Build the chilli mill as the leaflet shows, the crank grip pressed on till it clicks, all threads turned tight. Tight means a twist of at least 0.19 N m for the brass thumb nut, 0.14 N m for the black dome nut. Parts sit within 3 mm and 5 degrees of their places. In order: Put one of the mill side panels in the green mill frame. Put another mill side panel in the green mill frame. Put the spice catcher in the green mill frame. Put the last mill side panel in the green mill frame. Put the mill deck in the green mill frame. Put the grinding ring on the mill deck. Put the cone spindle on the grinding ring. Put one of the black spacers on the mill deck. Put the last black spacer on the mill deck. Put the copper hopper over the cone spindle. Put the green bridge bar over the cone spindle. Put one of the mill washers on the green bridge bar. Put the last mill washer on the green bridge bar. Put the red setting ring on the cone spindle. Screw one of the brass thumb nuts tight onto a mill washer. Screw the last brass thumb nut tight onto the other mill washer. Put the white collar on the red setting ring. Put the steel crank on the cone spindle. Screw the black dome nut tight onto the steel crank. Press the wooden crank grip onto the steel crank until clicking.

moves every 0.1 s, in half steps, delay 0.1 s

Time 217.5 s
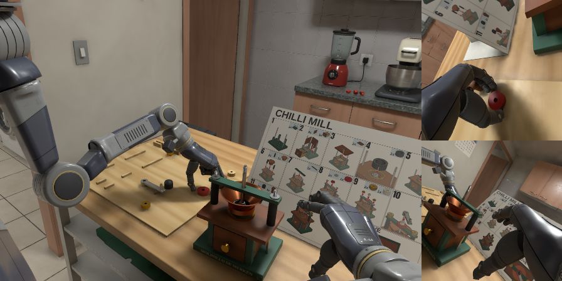C523 R544590355483575563500436576096t515488623i521606624m504606625r487607622l472604602e485567277 L496622442500600500400500500041t515482625i523425626m506425625r491460566l479461559e421588388

L497502499i500506500m500505500
Lt500494500i500506500m500505500
Lt500494500i500506500m500505500
Lt500498500i500501500m500505500
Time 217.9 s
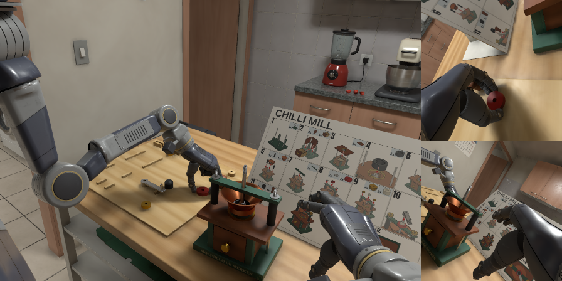C523 R544590355483575563500436576096t515488623i521606624m504606625r487607622l472604602e485567277 L496623442500600500400500500033t515480625i523432626m506431625r491460566l479461559e421588388

Lt501492498i500503499m500502499r500499499
Lt501487497i499506498m500503498r500500497l500500498
Lt502481495i499508497m500505497
Lt502483497i499508498r500500497l501500497
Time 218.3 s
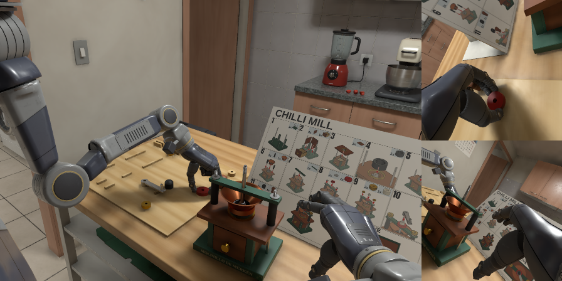C523 R544590355483575563500436576096t515488623i521606624m504606625r487607622l472604602e485567277 L496623442500600500400500500031t515479625i524433626m506433625r491460565l479461559e421588388

Lt502484497i499509498m500507498r500500497
Ll501499498
L497498499r500500497l500500498
L500474496500498500500
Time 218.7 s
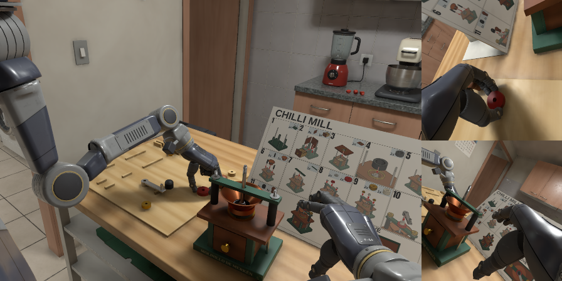C523 R544590355483575563500436576096t515488623i521606624m504606625r487607622l472604602e485567277 L496623442500600500400500500029t515478625i524433626m506433625r491460562l479460556e421588388

L503448486500492500500t501486497i499508498m500505498r499500497l500500498
L511432468500484500500t501489498i499507498m500504499l500499498
L518426449500478500500r500499498l500499498e509494473
L524424436500474500500t502488497m499505498r500499498l500499498e514490466
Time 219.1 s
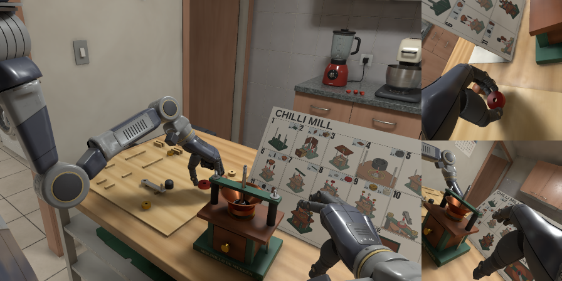C523 R544590356483575563500436577096t515488623i521606624m504606625r487607622l472604602e485567277 L498614438500600500400500493030t515478625i524433626m507433625r490460559l479460553e422588387

L525424430500474500500t502486497i499508498m499506498
L526424432500474500500t502484497i499509498r500499499l500499499
L525426433500474500500m500506498
L526426432500472500500r500498499
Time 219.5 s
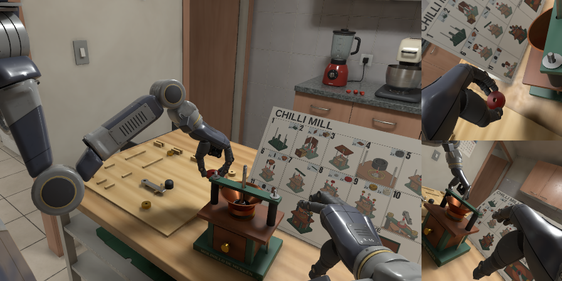C523 R544590355483575563500436576096t515488623i521606624m504606625r487607622l472604602e485567277 L503599426500600501403500476029t515478624i524433626m506433625r490459557l478459552e425585379

L526426432498472501500i498510497
L525426433498474501500
L525426433500474500500e542452450
L525426433500474500500
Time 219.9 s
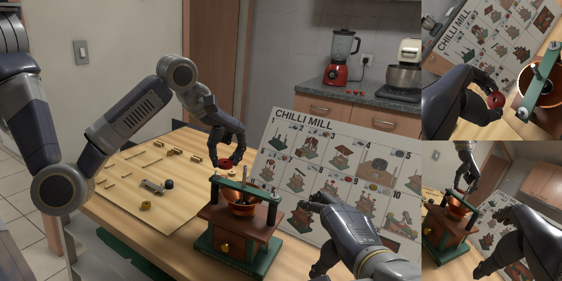C523 R544590355483575563500436576096t515488623i521606624m504606625r487607622l472604602e485567277 L510580408500600500411500454029t515478625i524434626m506433625r490457556l478458551e433578370

L525428433500474500500
L521436442500476500500
L517450455500480500500
L512476469500484500500
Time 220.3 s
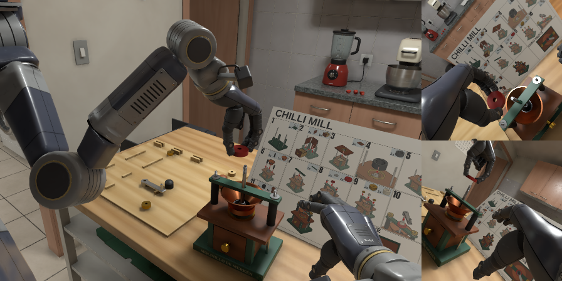C523 R544590355483575563500436576096t515488623i521606624m504606625r487607622l472604602e485567277 L516565394500600501422500437029t515478625i524434626m506433625r490457556l478458551e441567361

L506504480500490500500
L501526490500494500500t502488498i499507498m500504499r499499500
L497536499500496500500
L497524502
